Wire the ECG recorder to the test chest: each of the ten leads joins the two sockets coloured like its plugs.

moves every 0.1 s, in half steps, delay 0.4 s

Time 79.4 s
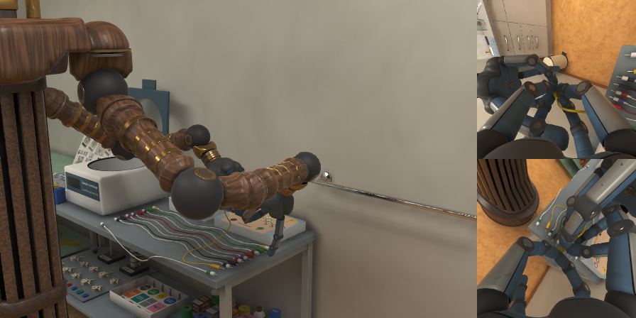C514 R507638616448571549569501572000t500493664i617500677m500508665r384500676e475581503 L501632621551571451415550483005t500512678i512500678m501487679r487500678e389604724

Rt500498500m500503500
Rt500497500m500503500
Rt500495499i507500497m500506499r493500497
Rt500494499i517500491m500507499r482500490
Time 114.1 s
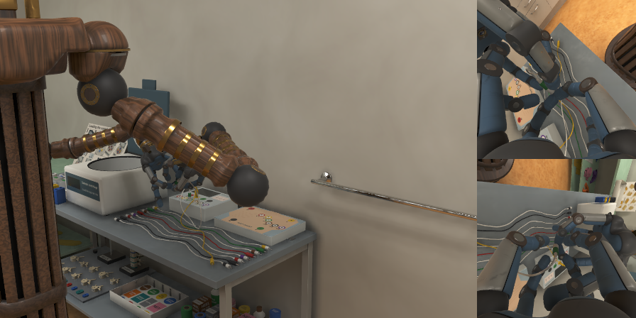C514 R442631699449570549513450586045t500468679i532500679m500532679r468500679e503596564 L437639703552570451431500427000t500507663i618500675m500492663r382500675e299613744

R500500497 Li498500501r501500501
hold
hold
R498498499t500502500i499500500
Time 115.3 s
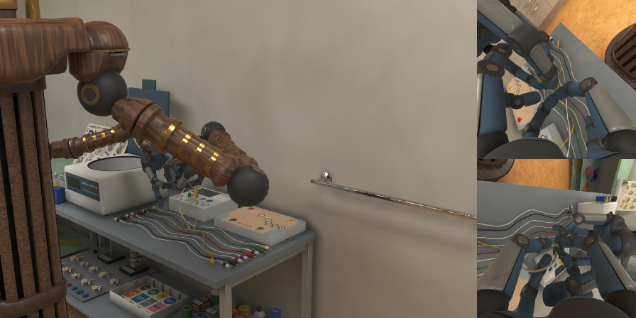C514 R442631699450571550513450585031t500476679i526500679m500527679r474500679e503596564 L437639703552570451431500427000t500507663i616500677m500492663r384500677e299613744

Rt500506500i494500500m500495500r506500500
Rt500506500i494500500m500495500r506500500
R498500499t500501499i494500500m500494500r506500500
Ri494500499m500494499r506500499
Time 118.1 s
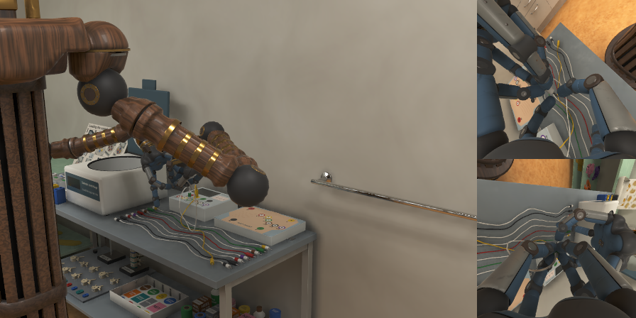C514 R442631699451571550514449585005t500489678i511500678m500514678r486500679e503596564 L437639704552570451431500427012t500515663i640500662m500484663r358500661e299613744

R500500497 L485508511i508500493
R508500489 L477500518i506500494
R519498479500498500500 L470488525i500500499
R537498472501494498500 L463476532i497500503
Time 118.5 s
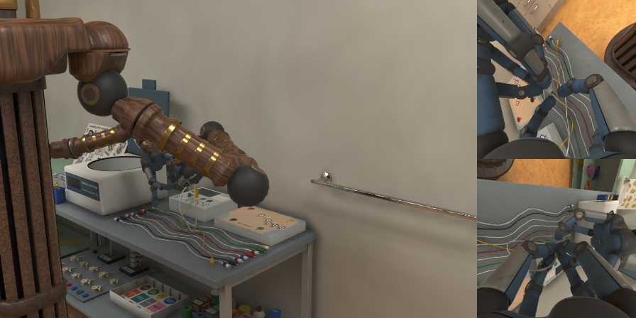C514 R442631699451571550514450585005t500489678i511500678m500514678r486500679e503596564 L436640704552571451431500427012t500515663i645500659m500484663r354500657e298613744

R554502472502486494500 L459470537502502501500
R566506486504472488500 L468474529503508500500i502500498
R574508503505460482500t500528480i461500468m500461469r541500467e535452537 L482482515506514499500i501500499
R575512521506448477500t500532476i458500462m500457463r545500461 L502490494513526499500e532466542
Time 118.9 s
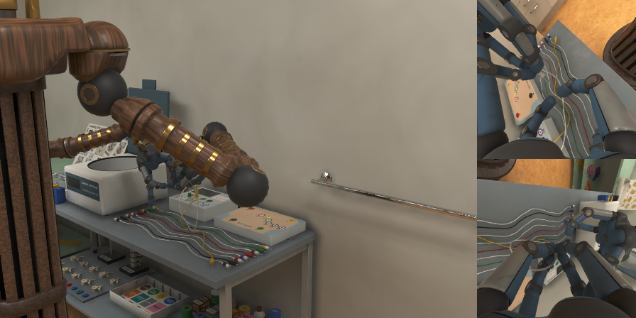C514 R447631695450572549512449585005t500489678i511500678m500514678r486500679e503595559 L430638710552570451431500427012t500515663i645500658m500484663r354500657e292611743

R577512532507440473500t500535473i454500457m500454458r549500456 L516494477520540499500e561458555
R578510535508438471500t500536471i452500454m500452455r550500453 L525494464525550496500e585454557
R579510534508438471500 L528494456528558495500
R575512533509438470500 L529494452531560495500
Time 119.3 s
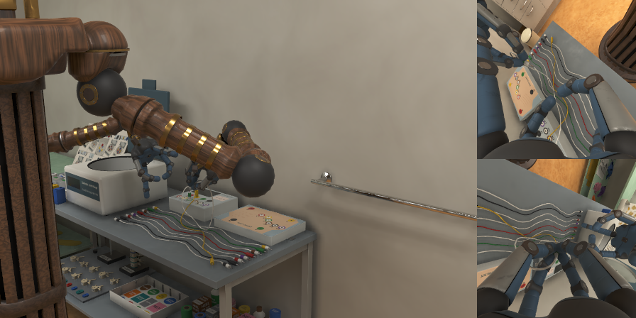C514 R463634695447576537481446582005t500489678i511500678m500514678r486500679e509586565 L426634713547573450424505436012t500516663i645500659m500484663r354500657e291606748

R575512533509438470500 L529492452531560495500
R576512534509438470500e510450590 L529492455531558495500
R576510534509438470500e505450587 L529494455530558496500
R576512531507438469500e500456580 L529494452530560496500
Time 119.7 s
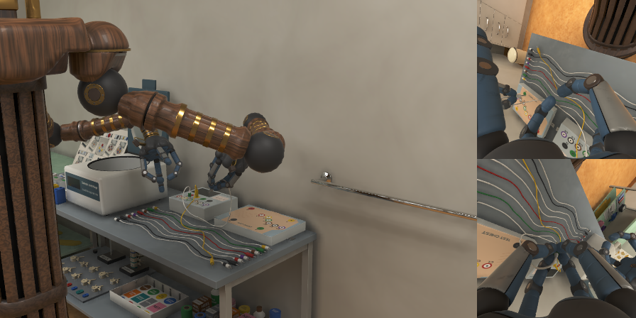C514 R480637702450585518435450558005t500489678i511500678m500514678r486500679e515575585 L432634705528582450405517475012t500515663i645500659m500484663r354500657e312595760

R576514531507438469500e495464577 L529494452529560494500
R577512532510438468500e493468569 L529494452529558494500
R576512531510438468500e492468556 L528494454531558495500
R573514529509440470500e491474547 L526494452531558495500
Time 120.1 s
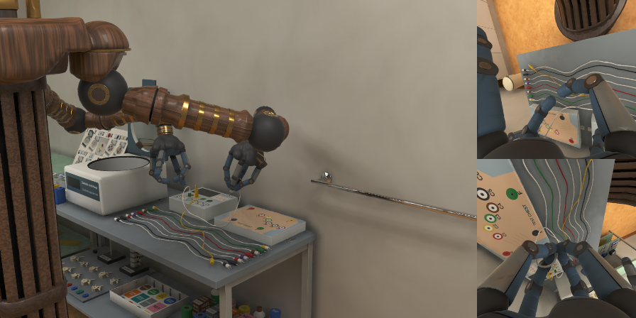C514 R498640710464593503408464517005t500489678i511500678m500514678r486500679e516566603 L438633695510592462405520525012t500515663i645500659m500484663r354500657e338582766

R568518528508444471500e489486544 L525496454529558494500
R557528523507452476500e490496532 L523496457526552494500
R540538516507464480500 L521496463522546496500
R523552509505480486500 L516498470515540496500
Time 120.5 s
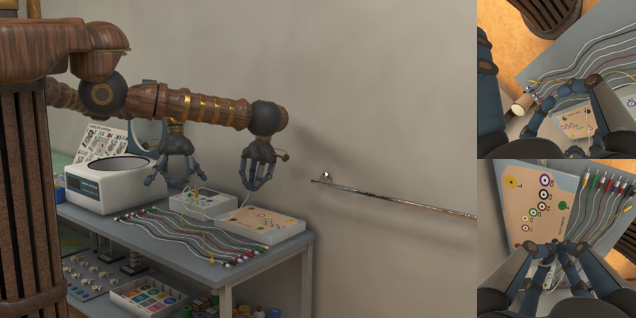C514 R516643717485599498406485470005t500489678i511500678m500514678r486500679e514559615 L444632686500598482427513568012t500516663i645500659m500484663r354500657e363569764

R509560504503492492500 L515500472510540497500e542478478
R498558499 L516504467503546500500e537484479
R497544498t500534473i455500457m500454458r548500457 L521506463500554500500e540486474
R497526498501500498500t500529479i460500466m500460467r542500466 L524508458500560500500
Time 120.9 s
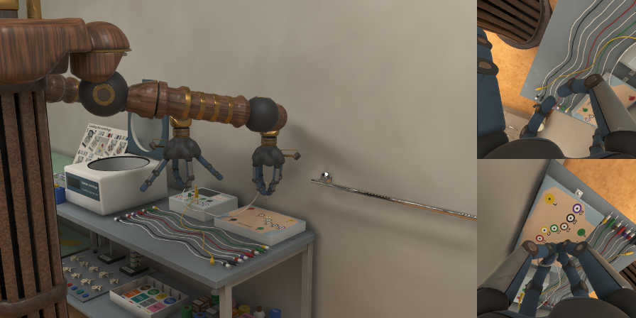C514 R526651721498600499417498445005t500489678i511500678m500514678r486500679e513560620 L450632679500600498457501590012t500516663i645500659m500484663r354500657e380561757

R498508499t500526482i464500471m500463471r539500470 L527506455500564497500
R498500499 L527506455500566497500
R496498499 L527506455500566500500
L527506455500566500500e539490466
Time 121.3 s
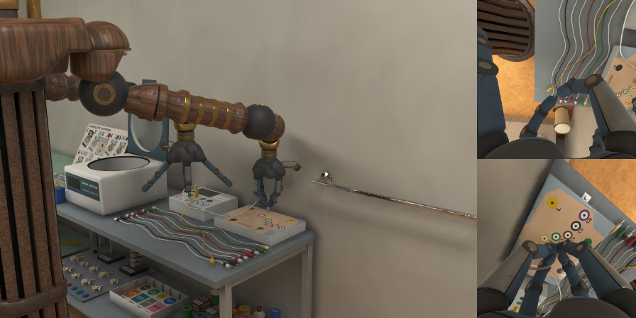C514 R526661721499600499417499444005t500489678i511500678m500514678r486500679e511565621 L455633671499600500497500600012t500516663i645500659m500484663r354500657e390557751

L527506455500566497500e537490465
L527508455500566497500e535494464
L527508455498566499500e534496463
L526508457500566500500e536492459
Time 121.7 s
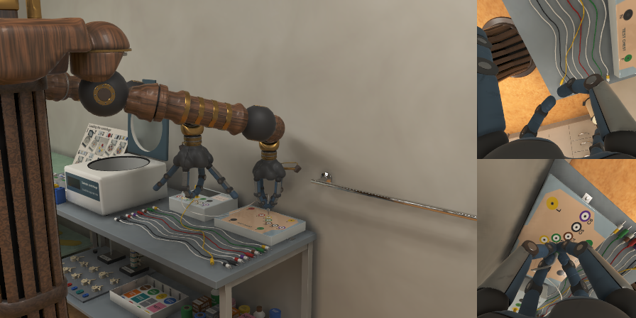C514 R527662721500600500417499444005t500489678i511500678m500514678r486500679e511565621 L462635661499600500546500589012t500516663i645500659m500484663r354500657e399556743

L526510457501564498500
L526520457500562497500
L524534463500558497500
L515556472500544497500e517522468
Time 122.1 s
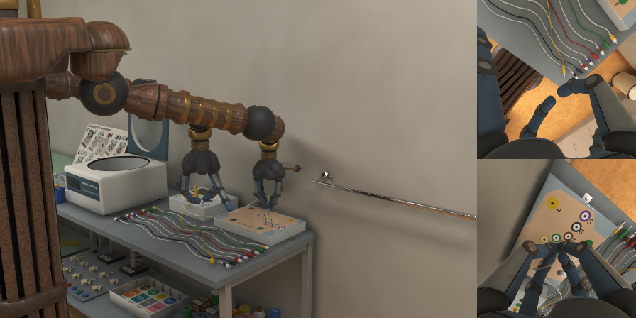C514 R526662721500600500417499444005t500489678i511500678m500514678r486500679e511565621 L469638650499600500587501549012t500516663i645500659m500484663r354500657e408554734

L509572480498528499500
L502582490498514499500
L500586497
L497586500e495544487
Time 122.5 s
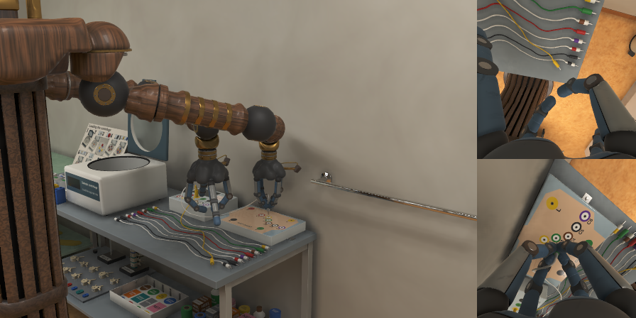C514 R527662721500600500417499444005t500489678i511500678m500514678r486500679e511565621 L474645643500600500599500515012t500516663i645500659m500484663r354500657e414556726

L494582501
L496570499
L496556499
L497534500
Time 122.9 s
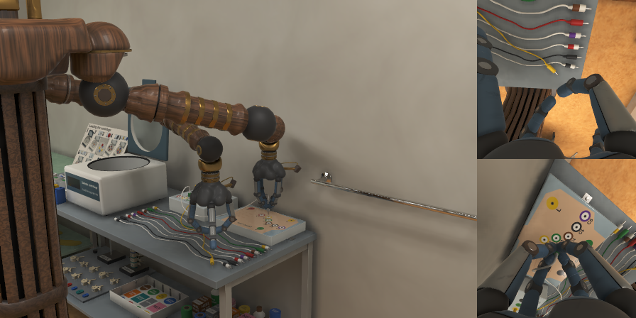C514 R527662721500600500417499444005t500489678i511500678m500514678r486500679e511565621 L475664641499600500600501509012t500516663i645500659m500484663r354500657e414566721

L497516500
L497504500
hold
hold
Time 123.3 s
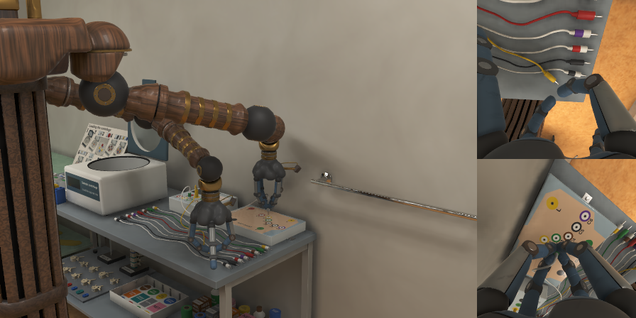C514 R527662721500600500417499444005t500489678i511500678m500514678r486500679e511565621 L475677641500600500600500509012t500516663i645500659m500484663r354500657e413573719

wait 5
R496498502 L497502498
R496500502 L496506495
R497506500 L495516497
R497510500 L497526498
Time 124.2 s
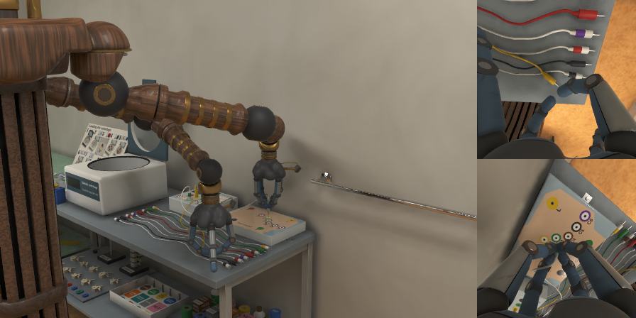C514 R527662721500600500417499444005t500489678i511500678m500514678r486500679e511565621 L475678642500600500600500509012t500516663i645500659m500484663r354500657e413574719

R497516500 L498532499
R496518499 L497532500
R496520499 L496524499e502508490
R497520500 L496514499e503504492
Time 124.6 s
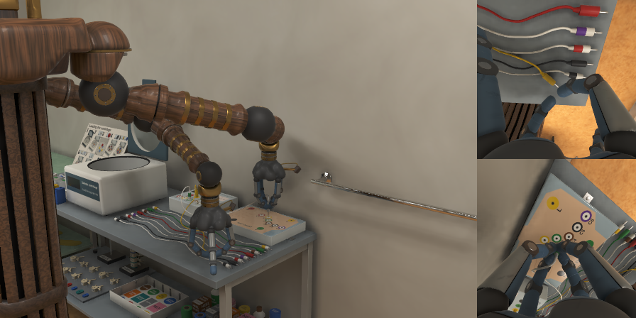C514 R527663722500600500417499444005t500489678i511500678m500514678r486500679e510566622 L474682641500600500600500509012t500516663i645500659m500484663r354500657e413576717

R497522500 L498504499
R496522499
R496524499t500530478i459500465m500459466r543500464 L497502500
R496528499t500533475i456500460m500455461r547500459 Lt500501500
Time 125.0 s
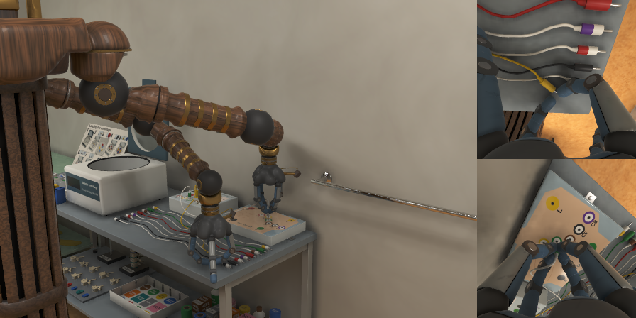C514 R527668722499600500417499444005t500489678i511500678m500514678r486500679e509569623 L474687641500600500600500509012t500515663i645500659m500484663r354500657e413578716

R496530499t500536471i452500454m500452455r550500454e490514515
R494526501
R493528500m499452455
R493530500 Lt500501501
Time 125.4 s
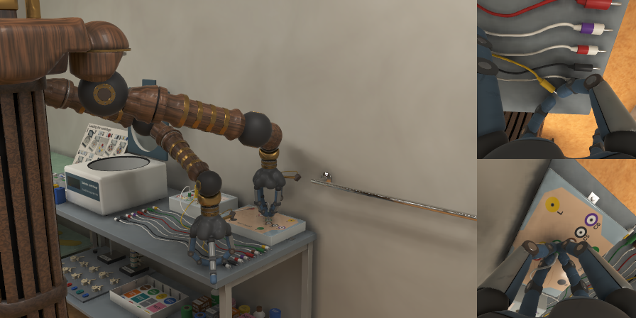C514 R527671721500600500417500444005t500489678i511500678m501514678r486500678e508571623 L474687641501600500600499509011t500515662i645500659m500484663r354500657e412579716

hold
hold
R493520500t500532475i456500460m499456461r546499460 L499492502
R493510500t500516488i474500480m499473480r528499480 L499486502500504500500
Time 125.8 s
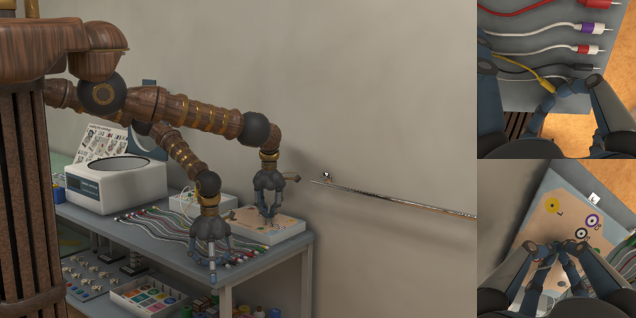C514 R527672721500600500417500444005t500490678i511500678m501514678r486501678e508570624 L474687640501600500600499509012t500515662i645500659m500484663r354500657e412579716

R493504500t500497498i500500496m499497496r503500496 L500488500500512500500
R493500500t500490501i509500501m499507501r493500501 L498492496500518500500
Rt500490502i510501502m499508502r492500501 L496496495502526501500
R496496499t500492502i509501502m498507502r492500502 L496498495502530501500
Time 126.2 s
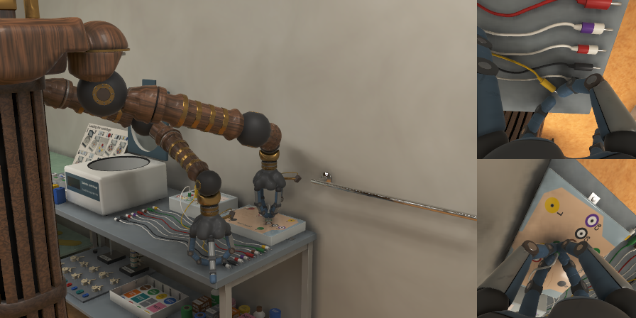C514 R527671721500600500417500444005t500489678i511500678m501514678r486500678e508570624 L474686641501600500600499508012t500516663i645500659m500484663r354500657e412578716

R496490499t500498501i504500501m499503501r496500501 L496498495500526500500
R498482499i500499500m500500501r499500500 L498500496500518500500
R498460499i499500500m500499500r501500500 L498506499500508500500
R497436500t500501500e510468500 L497512500
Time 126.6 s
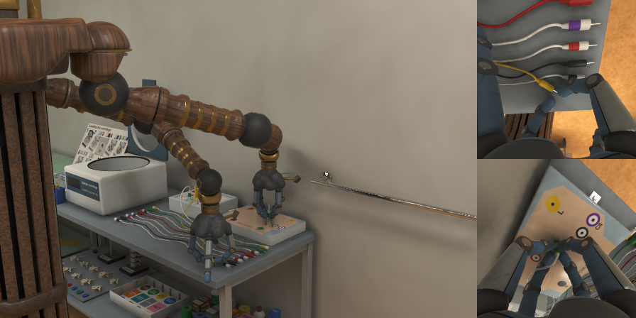C514 R526672722499600500417499444023t500478679i521500679m500521679r479500679e508571623 L474686640500600500599500490012t500516663i645500659m500484663r354500657e413577715

R496416499i499500500e514456498
R490406493e516454492
R476414478e518460474
R465432466e518470464
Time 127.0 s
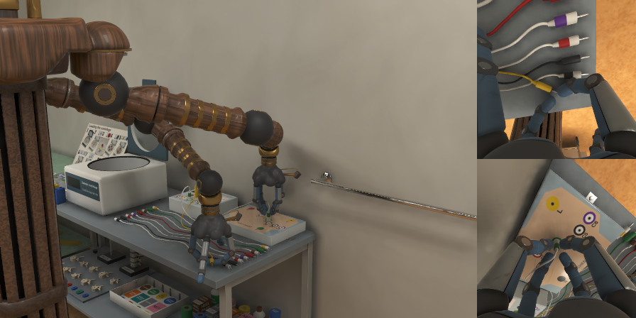C514 R527664722500600500417500444023t500479679i522500679m500521679r479500679e510566622 L475687640500600500598500481012t500516663i645500659m500484663r354500657e414577714

R467460467
R476482478
R485496490
hold
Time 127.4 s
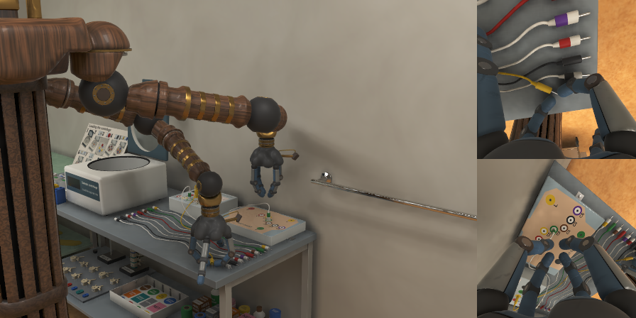C514 R522646717500600500417500444022t500479679i521500679m500521679r479500679e515557614 L474688640500600500598500481012t500516663i645500659m500484663r354500657e414577714

hold
hold
Rt500498500i502500500m500502500r498500500 Lt500497500m500503500
Rt500492500i508500500m500508500r492500500 Lt500495500m500505500
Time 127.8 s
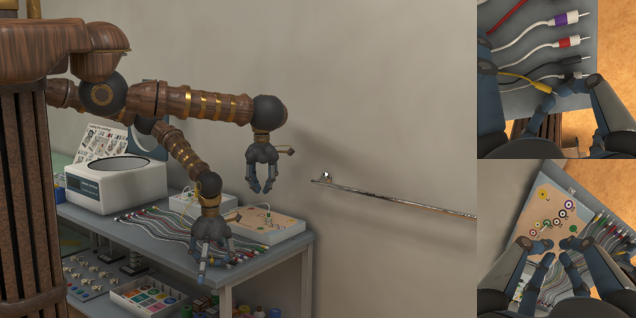C514 R520644714500600500417500444022t500479679i521500679m500521679r479500679e516556611 L474688640500600500598500482012t500516663i645500659m500484663r354500657e414577714

Rt500489500i511500500m500511500r489500500 Lt500495500m500505500
Lt500495500m500505500
Lt500495500m500505500
Lt500499499i501500499m500501499
Lt500495496i499500500m500509494r502500502
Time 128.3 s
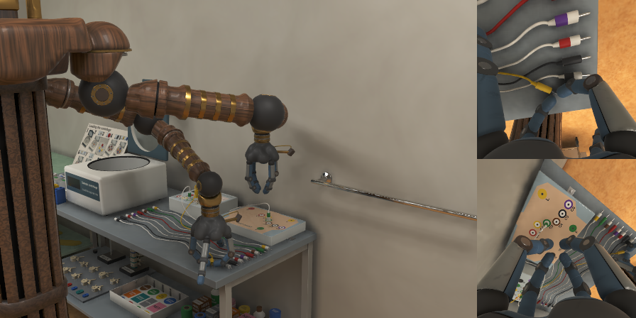C514 R520644714500600500417499444031t500474679i525500679m500525679r475500679e516556611 L474688640500600500598500482005t500512663i645500659m500488663r354500657e414577714

Lt500488490i497500503m500519484r505500504
Lt500482485i494500505m500527475r508500507
Lt500482483i493500505m500527474r508500506
Li492500506r508500506
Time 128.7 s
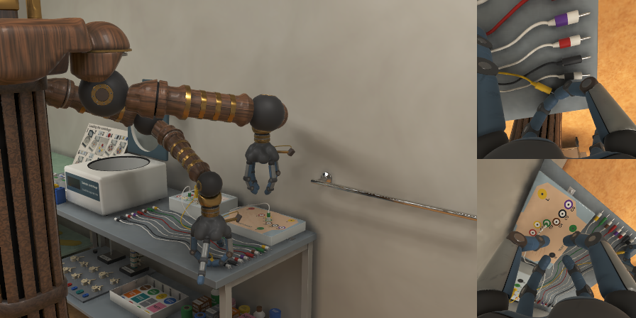C514 R520644714500600500417499444044t500468679i532500679m500532679r468500679e516556612 L474688640500600500598500482000t500509663i644500659m500491663r354500657e414577714

Lt500482483i492500506r508500506
L497496500i492500505r508500505
L497486500i495500503r508500505
L498470499i497500502m500527473r507500504e504482505
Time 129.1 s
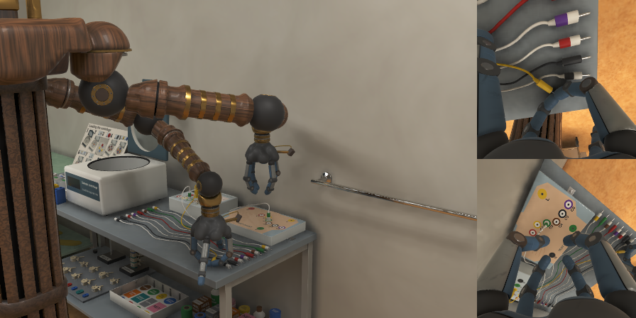C514 R520644714500600500417499444045t500468679i532500679m500532679r468500679e516556612 L474688640500600500598500482000t500508663i636500666m500492663r363500665e414577714

L498448499i495500503r508500504e506468512
L497428500e505462518
L497416500500502500500i498500501r506500503e503458520
L497410500i498500501r506500503e505454518
